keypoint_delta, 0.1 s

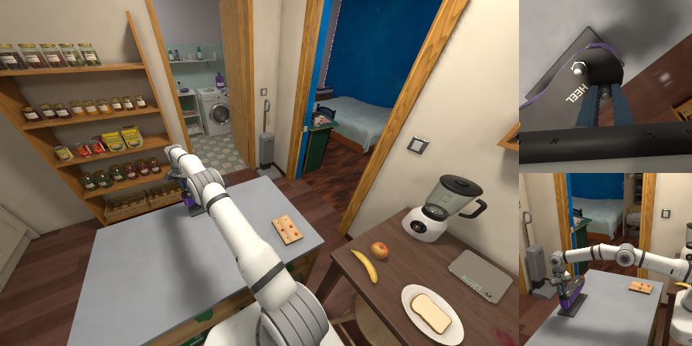R -395 638 694, 0 100 0, -99 0 17, 15. Base. Camera 791, 0 61 79, 100 0 0

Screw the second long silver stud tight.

R501500500484501499515501502 B500500500
